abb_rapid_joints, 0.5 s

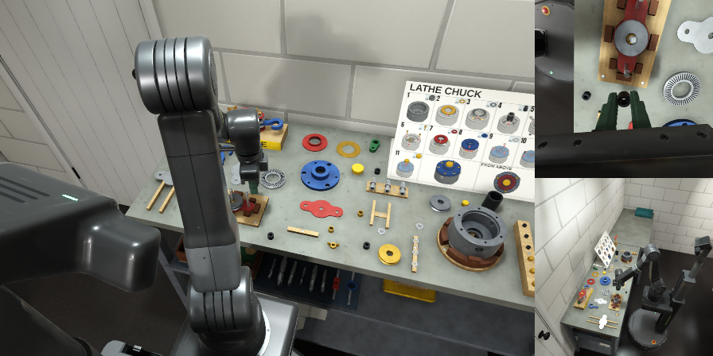R joints -20 26 108 -1 46 95, 430 61 119, 0 -1 -100, 97 25 0, 17. Torso joints 502. Base. Camera -203 -214 921, 63 23 -75, 28 -96 -7
MoveAbsJ [-19.6,26.4,108.0,-0.6,45.7,95.4], vmax, fine, tool0;
g_MoveTo 16.6;
Set_torso [502.4];
Set_base [0.0,0.0,0.0];

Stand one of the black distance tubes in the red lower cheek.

MoveAbsJ [-23.3,27.4,107.4,-0.1,45.2,99.0], vmax, fine, tool0;
g_MoveTo 9.1;
Set_base [-0.2,-0.1,0.0];
